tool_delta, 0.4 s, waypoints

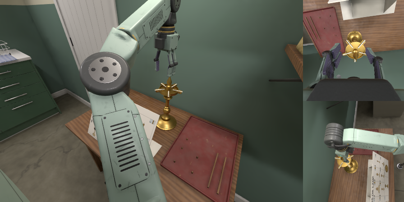R 57 219 537, 0 100 0, -73 0 68, 70. Base. Camera 614, 0 59 81, 100 0 0

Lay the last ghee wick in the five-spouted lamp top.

done
